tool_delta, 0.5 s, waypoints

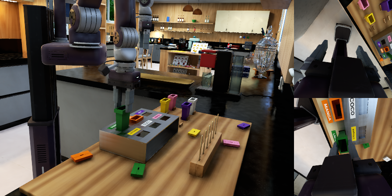R -66 242 744, 0 100 1, 89 1 -46, 33. L -13 67 1259, 0 100 0, 21 0 -98, 94. Base. Camera 404, 1 27 96, 100 -6 0

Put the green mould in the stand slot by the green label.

R500500558500500500489 L500501500500500500500 B500500500
